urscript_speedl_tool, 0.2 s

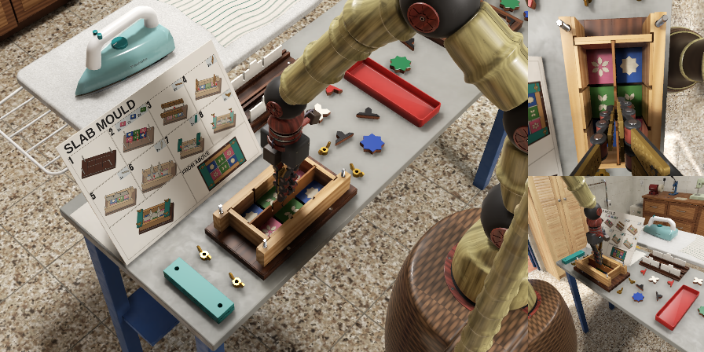R 39 1279 981, 0 100 0, 73 0 -68, 3. Base. Camera 2207, 0 78 62, 100 0 0

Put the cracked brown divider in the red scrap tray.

speedl(in_tool([-0.002, -0.003, -0.026, 0.00, 0.00, 0.00]), a=5)
rq_move(255)
set_base([0.000, 0.000, 0.00])
